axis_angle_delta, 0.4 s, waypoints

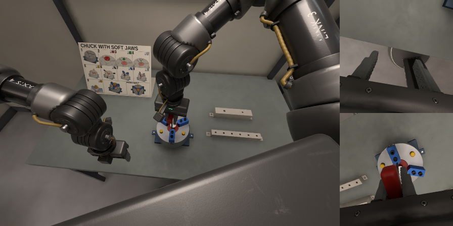R 392 -113 1038, -3 1 -100, 52 85 0, 17. L 332 121 973, 0 0 -100, -38 -92 0, 69. Base. Head -17 56. Camera 119 -21 1511, 54 -17 -82, -30 -96 0

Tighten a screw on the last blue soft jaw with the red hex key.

right position: -0.7 -0.4 -1.0; rotation: 0.01 0.03 1.00 28.1; gripper: 0.0
left position: 0.0 0.0 0.0; rotation: -0.55 -0.83 0.02 0.4
base: 0.0 0.0 0.0
head: 0.7 -0.1
